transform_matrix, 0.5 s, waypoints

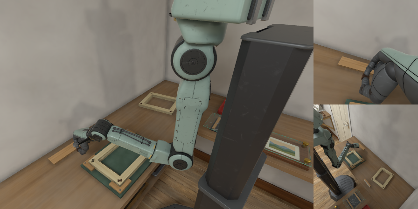R 523 246 65, 19 25 -95, 98 -9 17, 0, tips 22 42 129, 25 66 131, 8 53 78, -13 51 69. Base. Camera -166 414 720, 57 -62 -54, -73 -68 1
matrix: 0.042 0.981 0.188 0.523 0.963 -0.090 0.254 0.246 0.266 0.170 -0.949 0.065; gripper: 0.000; thumb: 0.022 0.042 0.129; index: 0.025 0.066 0.131; middle: 0.008 0.053 0.078; ring: -0.013 0.051 0.069
base: 0.000 0.000 0.000

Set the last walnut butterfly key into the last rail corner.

matrix: -0.460 0.886 0.046 0.485 0.831 0.412 0.374 0.228 0.312 0.211 -0.926 0.063; thumb: 0.023 0.045 0.127; index: 0.026 0.063 0.129; ring: -0.013 0.050 0.069
